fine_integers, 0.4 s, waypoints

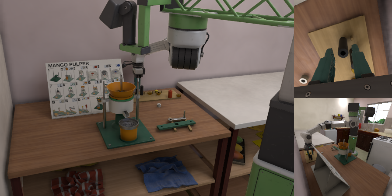R 849 -361 81, 0 0 -100, 75 -66 0, 34. Base. Camera -175 910 703, 55 -74 -40, -79 -61 4
84938,-36137,8084,-28575,-13000,-28,3370,0,0,0

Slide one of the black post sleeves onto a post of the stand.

84952,-36154,6924,-28588,-13009,-30,3369,-3,-1,4
